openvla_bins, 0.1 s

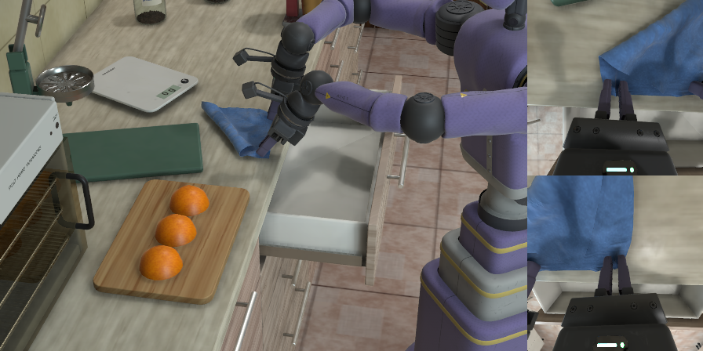R 19 -132 1825, -27 77 58, 8 -58 81, 8. L 1 -55 1715, -55 60 59, 24 -56 79, 11. Camera 1114, -3 -82 -57

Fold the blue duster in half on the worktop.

128 128 128 127 128 129 11 127 128 128 128 128 129 19
